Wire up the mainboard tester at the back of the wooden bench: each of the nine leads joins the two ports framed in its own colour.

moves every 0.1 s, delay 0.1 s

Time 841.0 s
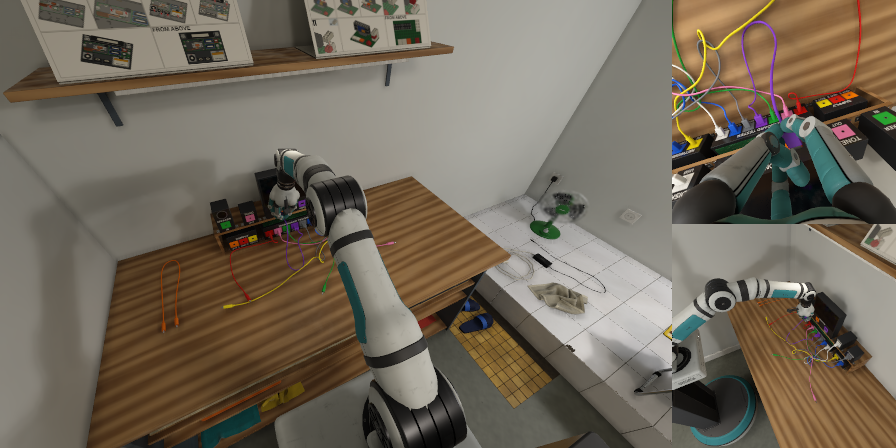C543 R450665445480598505428482567031t500528600i506498646m515515649r482511650l492498647e503577352

R536482525502515499500
R536483527502515499500
R534486528502515499500
R524491523502512500500
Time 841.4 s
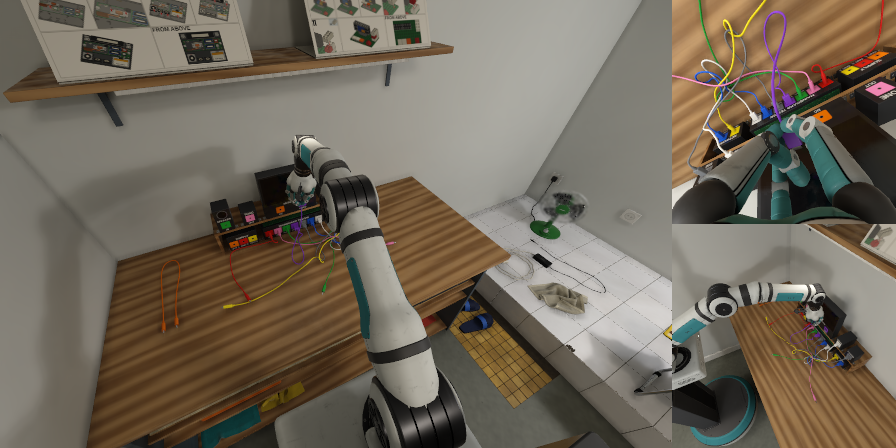C543 R467657458484598511447482583031t500528600i506498646m515515649r482511650l492497647e508579355

R514496517502509500500
R507498508
hold
hold
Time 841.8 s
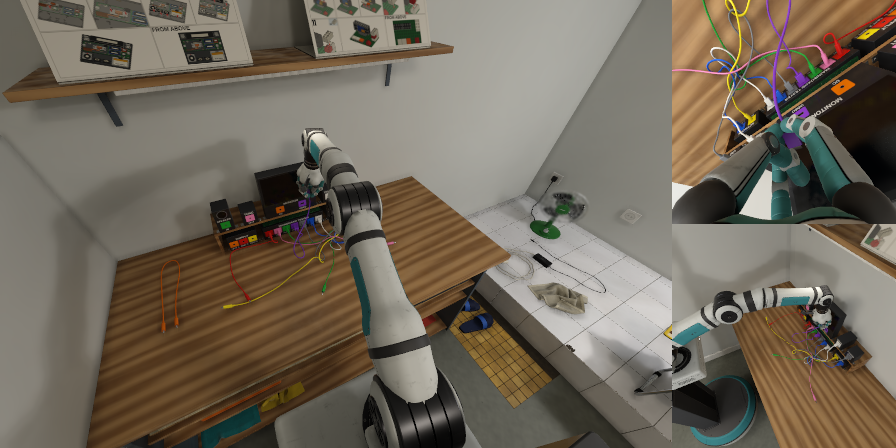C543 R474655466486598515459480589031t500528600i506498646m515515649r482511650l492497647e511585358

R500498499
hold
hold
hold
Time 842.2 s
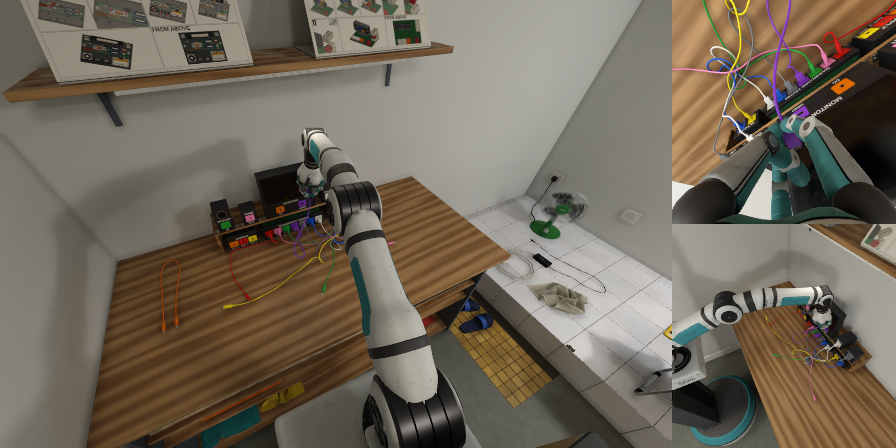C543 R474655466486598515459480589031t500528600i506498646m515515649r482511650l492497647e511585358

hold
hold
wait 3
R500499498
hold
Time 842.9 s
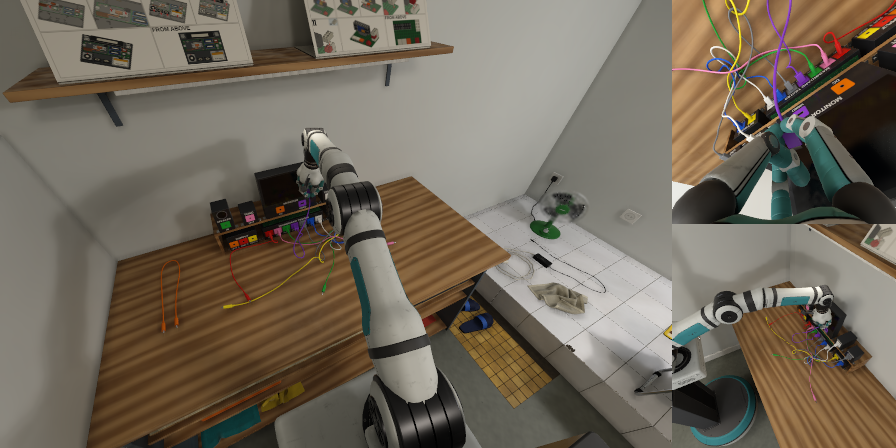C543 R474655466486598515459480589031t500528600i506498646m515515649r482511650l492497647e511584358

R501499499
hold
R501507498501499500500
R499524497504496498500
